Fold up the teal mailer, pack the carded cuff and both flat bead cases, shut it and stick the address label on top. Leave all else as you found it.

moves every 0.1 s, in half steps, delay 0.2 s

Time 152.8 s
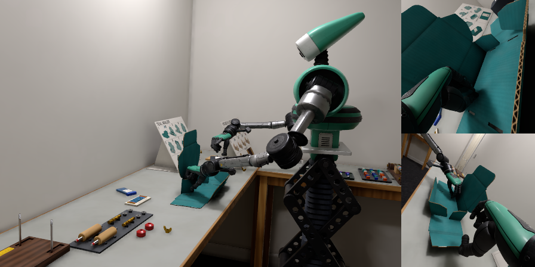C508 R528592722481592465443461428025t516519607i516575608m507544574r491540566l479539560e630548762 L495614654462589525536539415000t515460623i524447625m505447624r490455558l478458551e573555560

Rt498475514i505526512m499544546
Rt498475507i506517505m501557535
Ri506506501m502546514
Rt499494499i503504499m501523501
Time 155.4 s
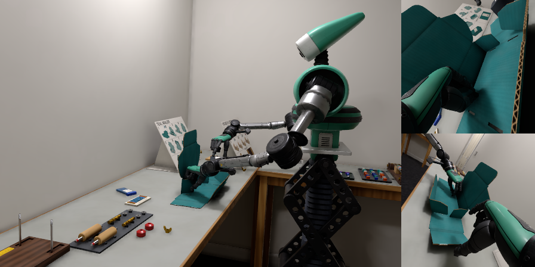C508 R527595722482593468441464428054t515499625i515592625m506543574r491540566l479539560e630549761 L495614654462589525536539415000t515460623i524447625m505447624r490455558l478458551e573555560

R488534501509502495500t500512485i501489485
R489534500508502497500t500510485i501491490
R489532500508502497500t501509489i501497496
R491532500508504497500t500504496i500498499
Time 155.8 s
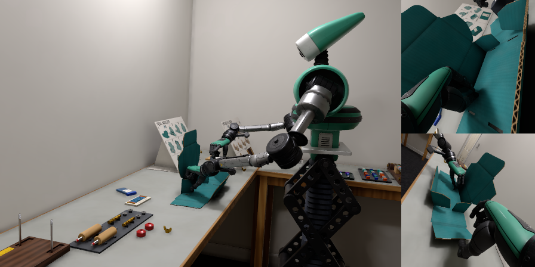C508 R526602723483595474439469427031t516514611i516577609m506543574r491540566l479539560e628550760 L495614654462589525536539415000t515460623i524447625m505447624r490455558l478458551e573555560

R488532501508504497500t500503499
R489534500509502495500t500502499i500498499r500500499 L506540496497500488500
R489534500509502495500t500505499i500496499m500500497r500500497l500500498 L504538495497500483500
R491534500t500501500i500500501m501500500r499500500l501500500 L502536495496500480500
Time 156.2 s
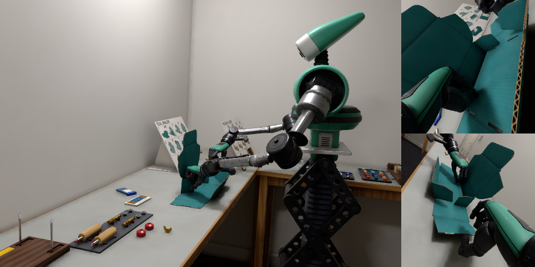C508 R525608723485597480437475427025t516519607i516574607m506543574r491540566l479539560e626552759 L495614654462589524536538415000t514460622i524447625m505447624r490455558l478458551e572554560

R491536500503502499500t500499500i500501500m500500501l500500501 L501536494496500480500
R492540499499502502500i500502500l500500501 L500536496496500479500
R492544499496502505500 L498534495496500479500r500501499
R493538492490500507500 L501536494497500481500e480488506
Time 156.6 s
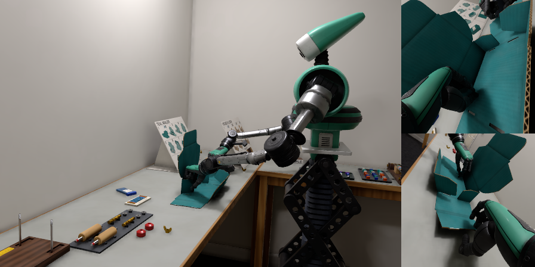C508 R525615723485597482435477427024t516520606i517574607m506543574r490540566l479539560e625554756 L495614654469592522539534414000t514460623i524447625m505447624r490455557l478458551e570553560

R491526485488500508500
R489514475485498509500
R487504470483498508500
R487500470482498507500
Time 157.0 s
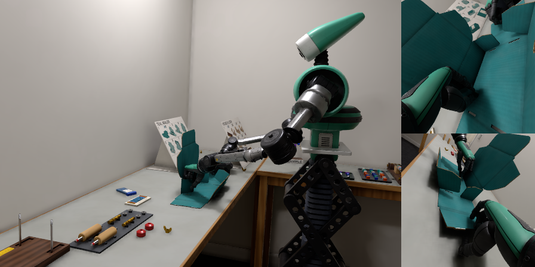C508 R524620720480594474437467429025t516520606i517575607m506543574r490540566l479539560e625558752 L495613655471594521539531413000t514461623i524447625m505448624r489456556l478458550e568551561

R487498470482498505500
R487490470488498503500e495504491
R488482473492498503500
R486470476497500501500t501500500
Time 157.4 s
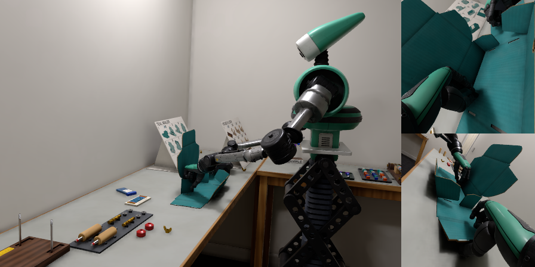C508 R522619714476590463440457433025t516519606i517575607m506543574r490540566l479539560e624561748 L495614655471594520539531413000t514461623i524447625m505448624r489456556l478458550e568551561

R488466477502500496500
R486462476505500494500
R485462476505498494500
R482466477504498495500
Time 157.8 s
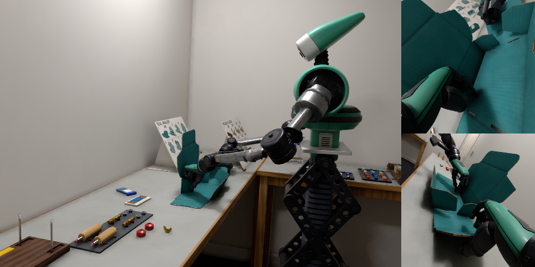C508 R521612710477590464440457432025t516519606i517575607m506543574r490540566l479539560e624559750 L495614655471594520539531413000t514461623i524447625m505448624r489456556l478458550e568551561

R482472477504496495500
R486484483 L504538491
Rt502503499
hold
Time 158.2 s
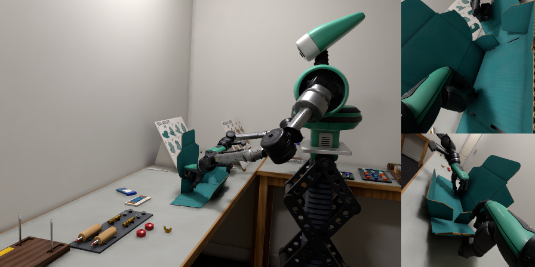C508 R520606706480592466441461429027t516517607i517575607m506543574r490540566l479539560e621557752 L495613655472594520539531413000t514461623i524447625m505448624r489456556l478458550e568551561

Rt502504498
R492502494 L504538491501500487500
R488490488497500501500t503504498 L504536491500500485500
R483478479l500499500 L501536492499500482500
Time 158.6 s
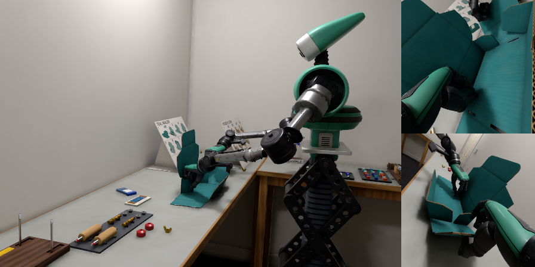C508 R520605706480592466441461429026t516518607i517575607m506543574r490540566l479539559e621557752 L495613654472594521539531413000t514461623i524447625m505448624r489456556l478458550e567551561

R479472473497498501500 L501536492499500482500
R479474469t502503499 L501536492499500482500
R480476462500498500500t501503499
R478480457501498498500
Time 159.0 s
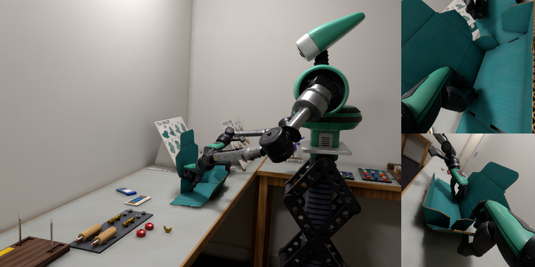C508 R517600702479591465443460429024t518520606i517575607m506543574r490540566l479539560e619556752 L495613655475595519540528413000t514461623i524447625m505448624r489456556l478458550e566550561

R476486456502496496500t500502500
R476490456502496496500t499502500
R477494454503496497500
R477496454503496497500t499502500
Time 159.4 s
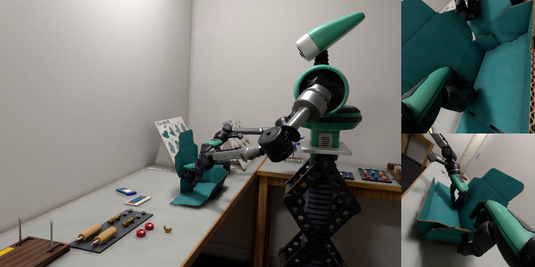C508 R514596694481592466444462426024t518520606i517575607m506543574r490540566l479539560e614556750 L495613655476595519540528413000t514461623i524447625m505448624r489456556l478458550e566550561

R478500457502498496500e471498487
R479504458499498497500 L511538496501500487500
R483504468t501507497
R488504482
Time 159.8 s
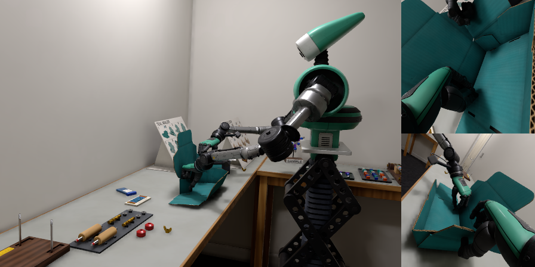C508 R512595687483594469446465423030t516514609i517575607m506543574r490540566l479539559e609555748 L493613653476595519541528413000t514461623i524447625m505448624r490456556l478458550e565549561

R494502499496502498500t503511495 L519540502502502495500
R500496520t504512494 L519542502504502502500
R513488550t504511494 L522544501504502506500
R524480579496504498500t504509494l499499500 L526546501504502506500
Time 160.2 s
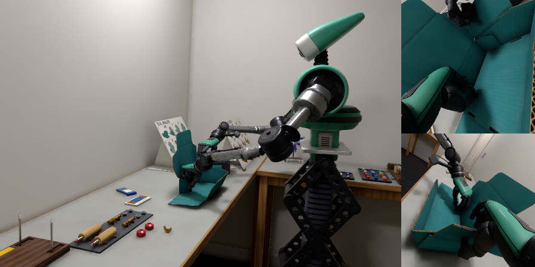C508 R512595688484594470447466423027t517517608i517575607m506543574r490540566l479539559e609555749 L493613653474594521541530414000t514461623i524447625m505448623r490456556l478458551e566550560

R533482598496504498500 L523546502503500508500
R537490609496504500500 L519544502504500506500
R539502605496504500500t498497501l501501500 L518544504502502501500
R536504595496506500500t497494503 L518542504
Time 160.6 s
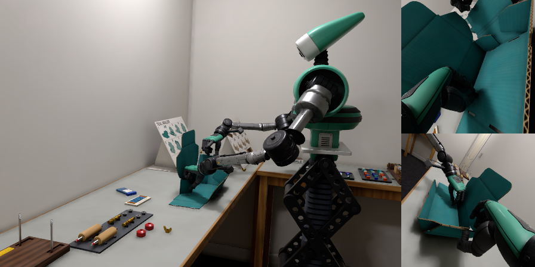C508 R519591706483593468445464425018t521526602i517575607m506543574r490540566l478538559e619551757 L494614653463590523538537415000t514461623i524447625m505448624r490455557l478458551e571553559

R528506574496504500500t497494503 L518542504499502493500
R520506553497502501500t498496502
R509504528
hold
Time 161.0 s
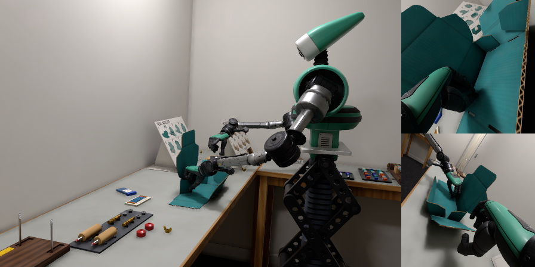C508 R526592721480592466443461427024t518520606i517575607m506543574r490540566l479539559e628549761 L494614653462589524537538415000t514461623i524447625m505448624r490455557l478458551e571553559

hold
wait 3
R498502504
hold
hold
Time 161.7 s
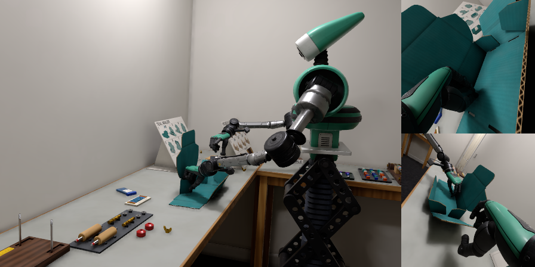C508 R526592723480592466443461427025t517519606i517575607m506543574r490540566l479539559e629548762 L494614653462589524537538415000t514460623i524447625m505448624r490455557l478458551e571553559

hold
Rt500500502i500501503m500500501
Rt501496508i500507510m500501511
Rt500487515i501519516m499510531
Rt498476515i504526513m499539546
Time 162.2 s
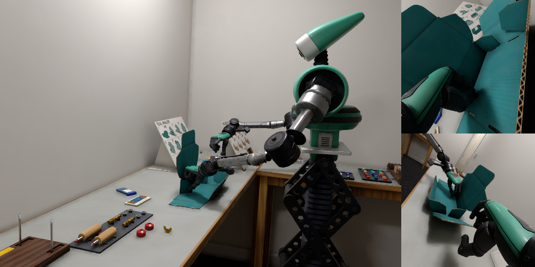C508 R526592723480592466443461427028t518518609i516577612m506543578r490540566l479539559e629548762 L494614653462589524537538415000t514460623i524447625m505448624r490455557l478458551e571553559

Rt499475508i506520505m501559536
Rt500483501i506508500m501543516
Rt499493499i504502499m501524501
Rm501510499
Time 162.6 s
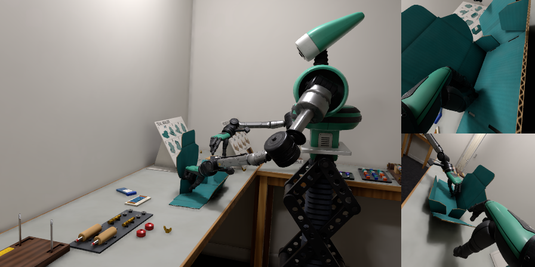C508 R526592723480592466443461427095t517490624i522604625m506596626r490540566l479539559e629548762 L494614653462589524537538415000t514460623i524447625m505448624r490455557l478458551e571553559

hold
Rm500503500
hold
hold
hold
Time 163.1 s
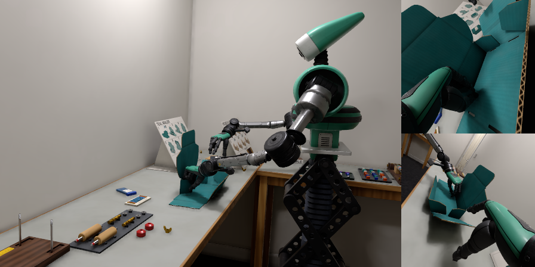C508 R526592723480592466443461427096t515488623i524601626m506607625r490540566l479539559e629548762 L494614653462589524537538415000t514460623i524447625m505448624r490455557l478458551e571553559

Re498486510
Re495472520
Re494464524
Re492466523
Re494472517
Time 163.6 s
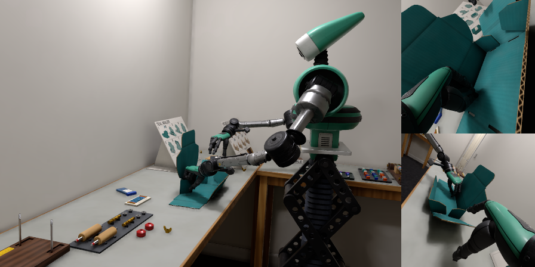C508 R526592723481592466443461427096t515488623i524601626m506607625r490540566l479539559e628544765 L494614653462589524537538415000t514460623i524447625m505448624r490455557l478458551e571553559

hold
hold
hold
hold
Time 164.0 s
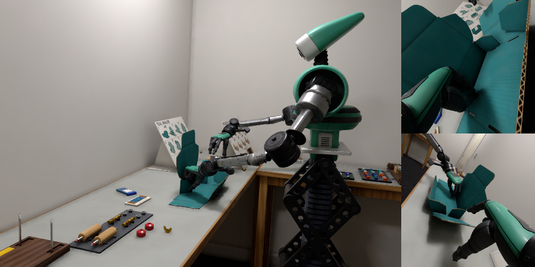C508 R527592723480592466443461427096t515488623i524601626m506607625r490540566l479539559e628540767 L494614653462589524537538415000t514460623i524447625m505448624r490455557l478458551e571553559

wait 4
Re498494504
Re497484507
Re495480511
R498504504498508499500t500509501i500498499m500494500
R507510503496522494500t500515501i500492499m500489500e520478513
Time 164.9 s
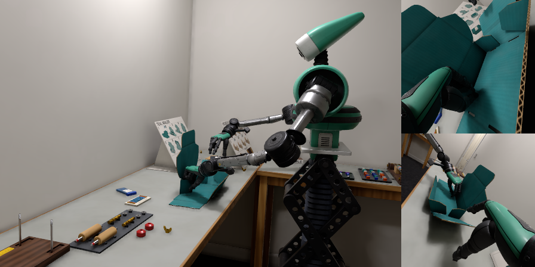C508 R526591723480592466443461427096t515488623i524601626m506607625r490540566l479539559e627538768 L494614653462589524537538415000t514460623i524447625m505448624r490455557l478458551e571553559

R515512505496534489500t500514501i500490500m500487500
R522518505495544487500t499512500i500489500m500488500
R524520506495546487500t499506500i500489500m500488500
R522518505495544487500t500506500i500496500m500495500
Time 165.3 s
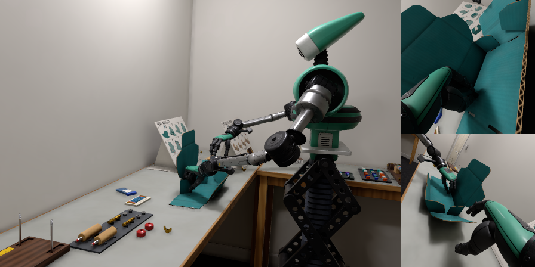C508 R530594723479592468427464442072t515505625i524591626m506592625r490540566l479539559e633532771 L494614653462589524537538415000t514460623i524447625m505448624r490455557l478458551e571553559

R519516506497542488500i500496500m500495500
R514514504498534490500t500504500i500498500m500499500
R510510502497526492500t500510500i500494500m500495500r500500498l500500498
R508508501496522494500t500501500i500499500m500499500r501500500l500499500e507490503
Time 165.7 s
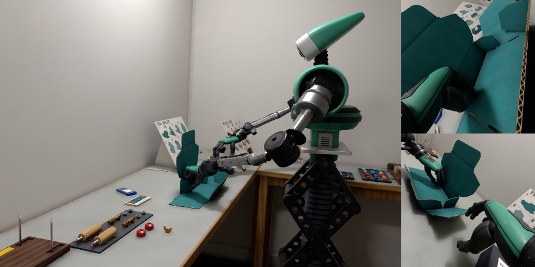C508 R534597724478593472411469467058t515511625i524583625m506585625r490540566l479539559e636524774 L494614653462589524537538415000t514460623i524447625m505448624r490455557l478458551e571553559

R508508501496522494500t500497500i500501500m500499500l500500501
R509512500497524492500r500500501
R511520496496530489500
R505528489497530492500
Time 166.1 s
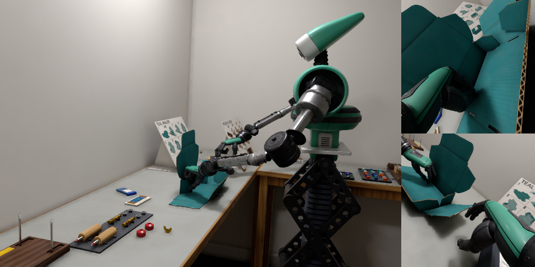C508 R537598724478594473406473482056t515511625i524583625m506583625r490540566l479539560e639524774 L494614653462589524537538415000t514460623i524447625m505448624r490455557l478458551e571553559

R494538473498520495500
R489536456501510503500
R489522447503508508500
R495506443504510515500
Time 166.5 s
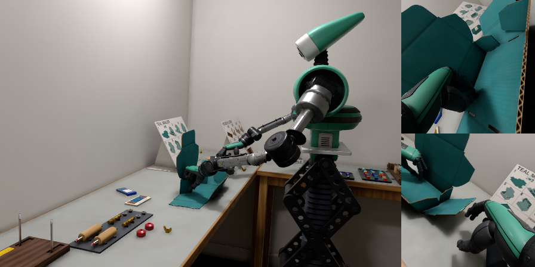C508 R537605719477594475403475497057t515511625i524583625m506583625r490540566l479539560e642536769 L494614653462589524537538415000t514460623i524447625m505448624r490455557l478458551e571553559

R496494441506514520500
R496490441508516521500e537576431
R496486441508516521500e535572421
R496488439508518521500e537572407
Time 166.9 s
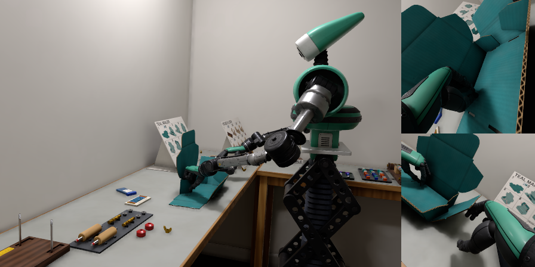C508 R537604707463591481407463505057t515511625i523583625m506583625r490540566l479539560e649552757 L494614653462589524537538415000t514460623i524447625m505448624r490455557l478458551e571553559

R497494437508524517500e538576386
R498496436510532513500e532572365
R495500437509540510500e521564350
R493504438508544506500e506548349
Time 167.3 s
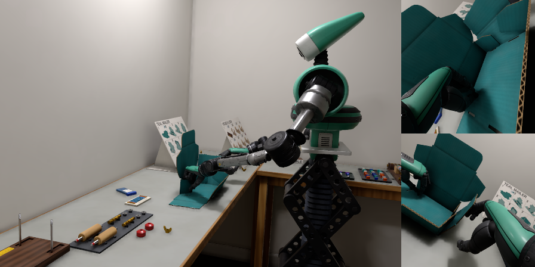C508 R536602695450587494414452518057t515511625i523583625m506583625r490540566l479539560e656567735 L494614653462589524537538415000t514460623i524447625m505448624r490455557l478458551e571553559

R487506441508542501500i501499500e478534378
R478502457507532499500e454522431
R467502481504516500500e442516487
R459504499e447510516
